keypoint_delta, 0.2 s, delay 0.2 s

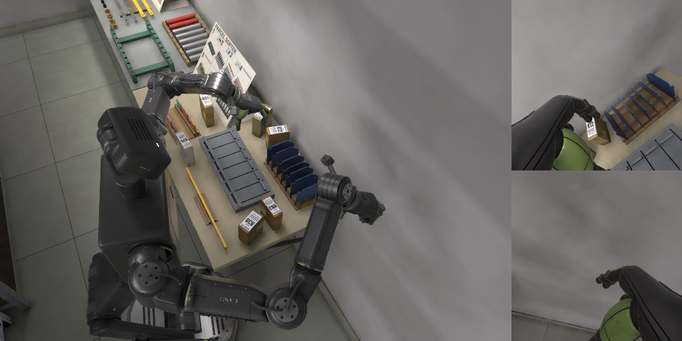R 296 950 541, 0 100 0, 98 0 21, 96, tips 15 -12 123, 23 106 124, 6 106 125, -10 40 66, -21 39 60. L -1 1008 944, 0 100 -2, -94 0 -35, 81, tips 15 2 124, 23 -92 126, 6 -96 125, -10 -40 66, -21 -39 60. Base. Camera 1326, 1 81 59, 100 -1 0

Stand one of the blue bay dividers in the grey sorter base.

R500500500t500500500i500500500m500500500r500500500l501500500 L526536522549498485456500506t500480500i500517500m500519500r500500500l500500500 B500500500
